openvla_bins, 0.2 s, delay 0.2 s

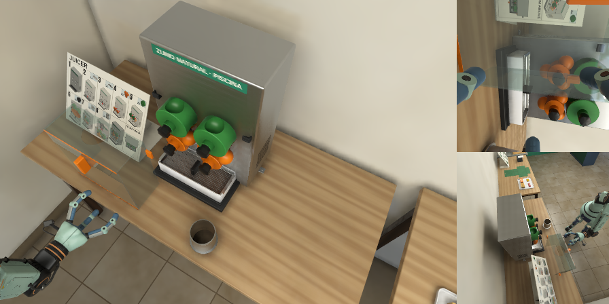R -411 179 978, 46 -62 63, 51 -40 -76, 108, tips 0 -62 146, 54 31 147, -53 31 146. Base. Camera 1095, 2 -53 -84

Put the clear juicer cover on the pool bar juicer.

103 109 119 128 146 111 194 128 128 128 128 128 128 128 128 128 128 128 128
